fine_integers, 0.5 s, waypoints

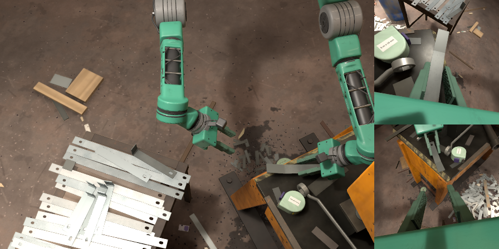R 485 -57 710, 15 69 -70, 99 -12 9, 48. L 534 154 608, -2 -70 -71, -100 3 0, 29. Base. Camera 994 -143 1895, -44 -4 -90, 1 100 -5
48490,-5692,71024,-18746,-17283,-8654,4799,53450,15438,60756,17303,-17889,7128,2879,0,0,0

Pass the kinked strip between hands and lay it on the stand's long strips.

49688,-2087,69170,-18521,-17174,-8234,4799,51118,5946,65151,16774,-18435,7336,50,-2,-8,-3
